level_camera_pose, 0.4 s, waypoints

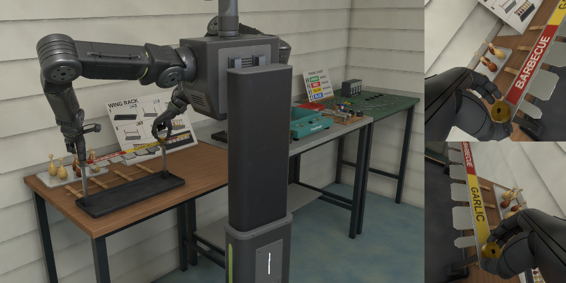R -206 494 1525, 0 100 0, -100 0 -2, 19, tips 13 24 104, 20 55 105, 5 56 105, -8 34 49, -18 34 44. L -458 492 1293, 1 100 -1, 30 -1 -95, 36, tips 13 -15 105, 20 -63 105, 5 -64 105, -8 -34 55, -18 -32 50. Base. Camera 1534, -1 32 95, 100 2 0
R449624631500600500400500498019t500500500i500500500m500500500r500500500l500500500 L386623573501600499530499405036t500500500i500500500m500500500r500500500l500500500 B500500500

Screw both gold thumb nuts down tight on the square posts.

R449623631500600500402500522005t501520493i498490497m500490496r500501499l500501499 L385623573501600499553499415036i500501500
